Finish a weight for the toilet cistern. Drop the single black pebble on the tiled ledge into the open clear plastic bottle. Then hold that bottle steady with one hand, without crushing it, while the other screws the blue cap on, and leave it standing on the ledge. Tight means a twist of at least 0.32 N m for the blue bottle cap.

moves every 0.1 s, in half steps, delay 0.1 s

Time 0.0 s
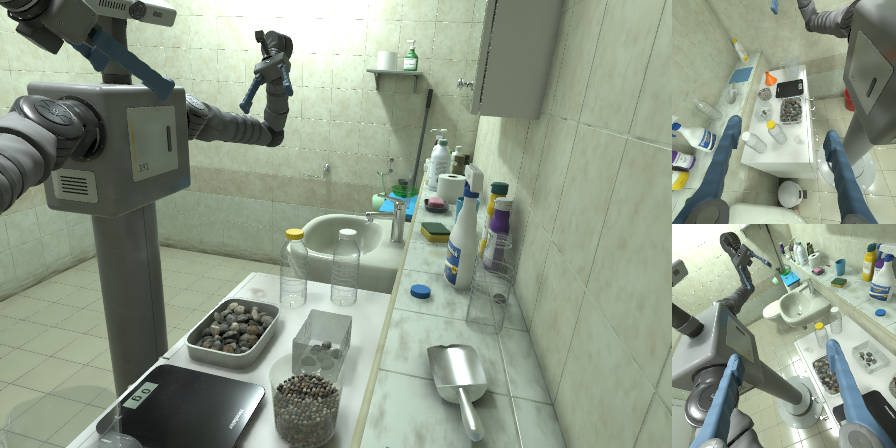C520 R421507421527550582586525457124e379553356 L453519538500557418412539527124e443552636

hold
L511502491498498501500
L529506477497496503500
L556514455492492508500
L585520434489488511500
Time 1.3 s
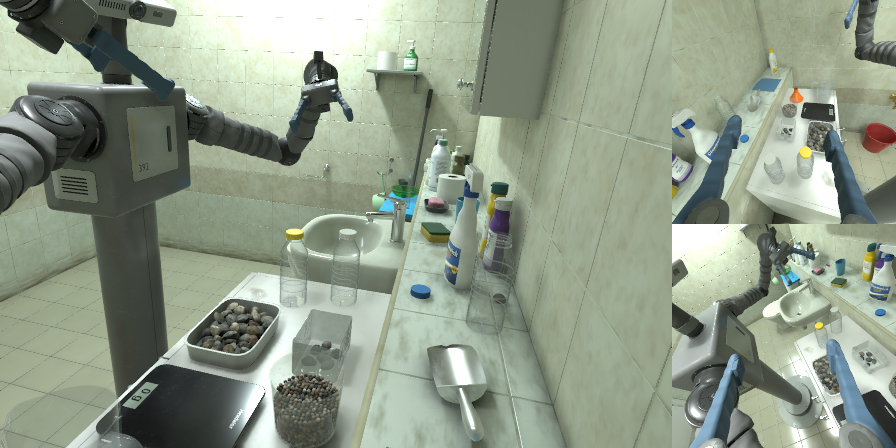C520 R421507421527550582586525457124e379553356 L494528506506541409403525505124e460564614

L637534395481480517500e542540395
L637534395481478517500e538534394
L611528415486482513500e528512429
L569516445e517480484
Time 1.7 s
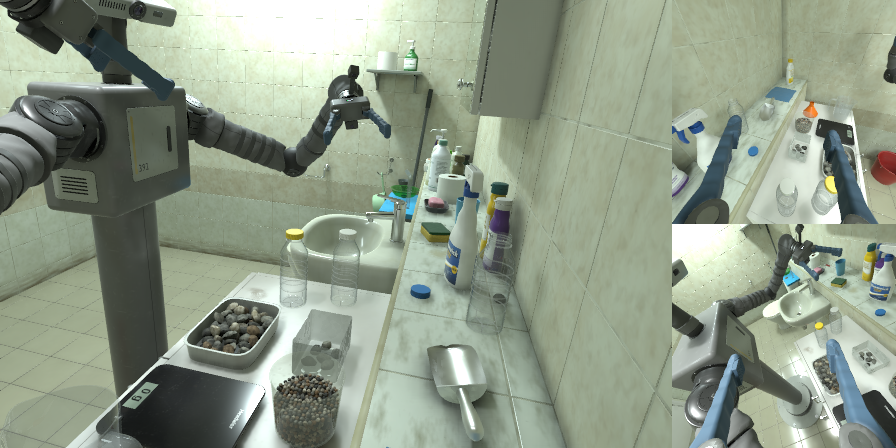C520 R421507421527550582586525457124e379553356 L515533489511532406401515493124e467570598

L534506476e505450535
Le499432562
Le495424569
Le492420564
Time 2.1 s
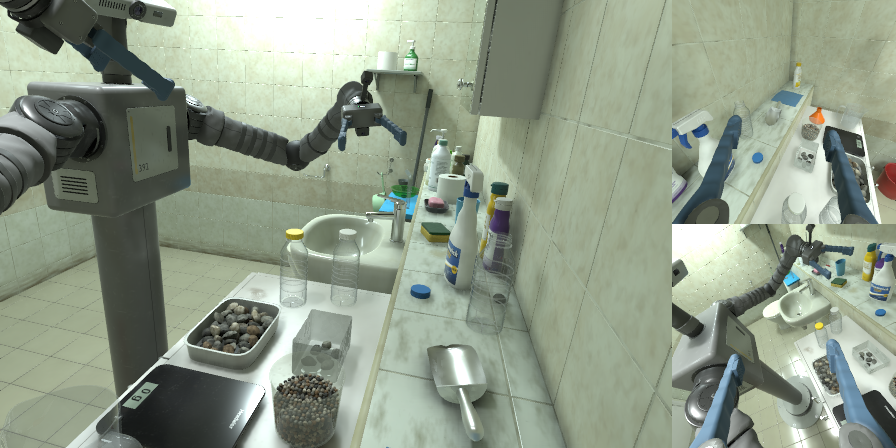C520 R421507421527550582586525457124e379553356 L522535484514530406401513490124e470561601

L501500502498498501500e492418558
Le490416549
Le490416543
Le490416535
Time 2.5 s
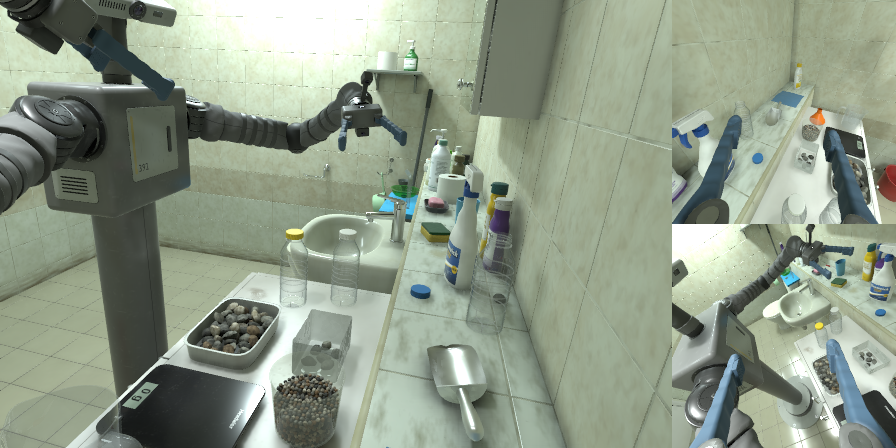C520 R421507421527550582586526457124e379553356 L521535484514530406401513489124e468548609

Le490418528
Le489420524
Le491422518
Le490424514
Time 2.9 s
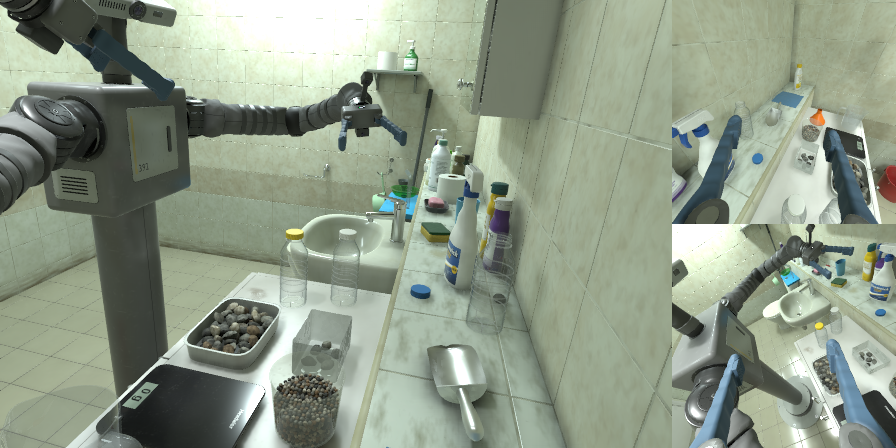C520 R421507421527550582586525457124e379553356 L521535484514529405401512489124e467535614

Le489426509
Le490428506
Le489430501
L501500502e490432499
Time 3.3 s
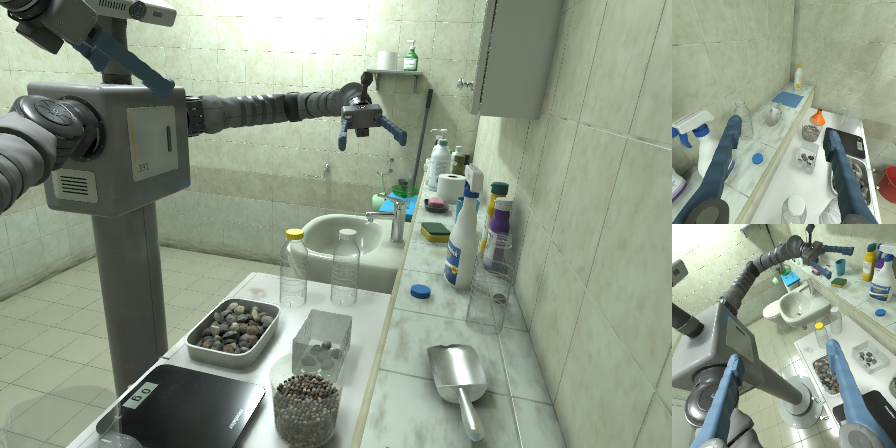C520 R421507421527550582586525457124e379553356 L521535484514529405401512489124e465523615

L502500501500500500472e491434495
L530506481497496503500e509458474
L570514451492490508500e537492440
L603530421488486513500
